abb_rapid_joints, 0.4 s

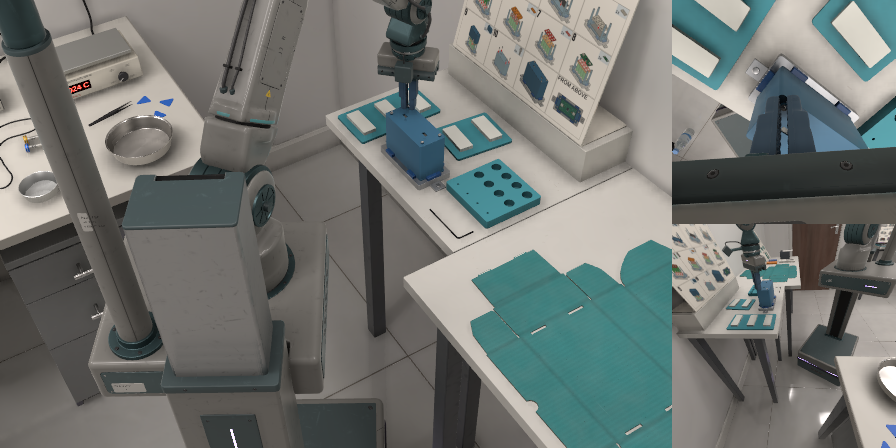R joints 24 36 -13 101 11 44 -25, 497 -285 913, 1 -1 -100, -29 -96 0, 5. Torso joints 525. Base. Camera -835 -232 1899, 71 6 -70, 2 -100 -6
MoveAbsJ [23.5,36.0,-12.8,101.0,10.8,43.6,-25.0], vmax, fine, tool0;
g_MoveTo 5.5;
Set_torso [525.4];
Set_base [0.0,0.0,0.0];

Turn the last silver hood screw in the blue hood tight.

MoveAbsJ [15.6,37.5,-23.5,101.1,20.1,44.9,11.7], vmax, fine, tool0;
g_MoveTo 3.0;
